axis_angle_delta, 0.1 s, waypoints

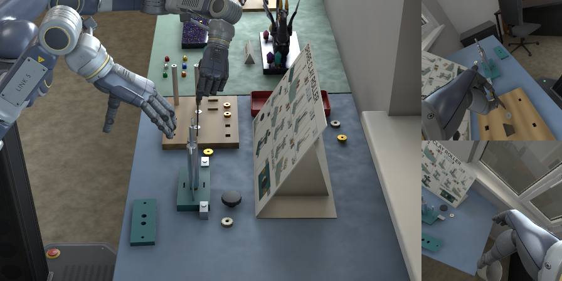R 361 -471 387, 0 0 -100, 100 0 0, 96, tips 15 -12 123, 21 106 124, 4 106 125, -13 107 122, -28 104 102. L 451 48 146, -31 -1 -95, -2 100 -1, 7, tips 15 -31 124, 15 -63 125, 6 -44 74, -10 -40 66, -22 -39 60. Base. Camera 531 -1569 1100, -3 83 -56, 100 1 -3

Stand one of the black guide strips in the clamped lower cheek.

right position: 0.0 0.0 0.0; rotation: -0.84 -0.54 -0.12 0.1
left rotation: -0.27 0.69 -0.67 0.8; gripper: 0.0; thumb: 0.1 -1.6 -0.5; index: 0.2 1.5 -0.5; middle: 0.0 0.0 -0.2; ring: 0.0 0.0 -0.2; little: 0.1 0.0 -0.2
base: 0.0 0.0 0.0
